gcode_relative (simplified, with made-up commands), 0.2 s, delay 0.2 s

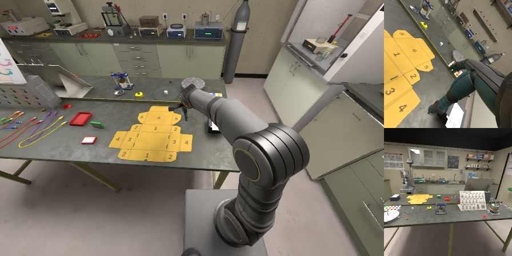R 508 194 234, 6 1 -100, 99 16 6, 81, tips 13 -15 101, 18 94 102, 4 94 103. Base. Head 0 50. Camera 16 157 688, 64 0 -77, 0 -100 0

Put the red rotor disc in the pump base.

G91 G1 X0.0 Y0.0 Z0.0 A0.0 B0.0 C0.0 S80.3
M100 (base) 3.7 31.8 -0.1
